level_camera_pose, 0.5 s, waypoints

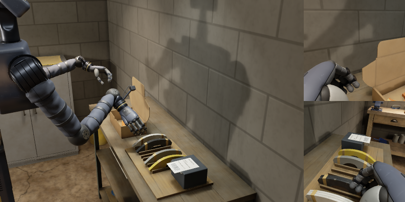R -49 693 1369, 52 85 13, 35 -7 -93, 28, tips 15 25 125, 21 68 125, 4 69 125, -12 69 122, -28 71 109. L -291 593 1822, 41 74 -54, -91 32 -25, 26, tips 15 -26 124, 21 -67 126, 4 -67 125, -12 -68 122, -28 -70 109. Base. Camera 809, 0 37 93, 100 0 0
R488673592552585513535493407028t500500500i500500500m500500500r500500500l500500500 L427648705541574446409532475026t500500500i500500500m500500500r500500500l500500500 B500500500

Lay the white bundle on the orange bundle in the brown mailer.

R495682594552585513535493407023t500505500i500497500m500496500r500496500l500496500 L427648706541574446409532475026m500501500 B500500501
